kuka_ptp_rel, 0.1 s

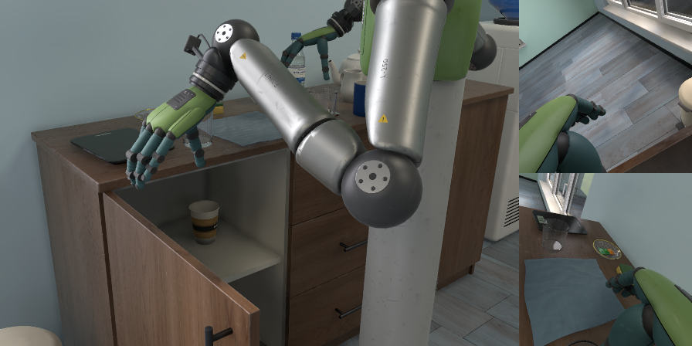R joints -45 28 55 131 83 -69 -19, 273 -419 944, 13 26 -96, 98 13 17, 96, tips 15 -12 123, 21 106 124, 4 106 125, -13 107 122, -28 104 102. L joints 1 39 -16 137 5 -105 79, 401 294 912, 10 -10 -99, -68 -73 1, 96, tips 15 12 123, 21 -104 125, 4 -107 125, -13 -107 122, -28 -104 102. Camera 93 1074 1218, 19 -92 -35, -98 -20 1

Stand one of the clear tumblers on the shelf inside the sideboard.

R: PTP_REL {A1 -1.15, A2 -1.48, A3 1.71, A4 -0.86, A5 2.18, A6 -0.82, A7 -2.98}
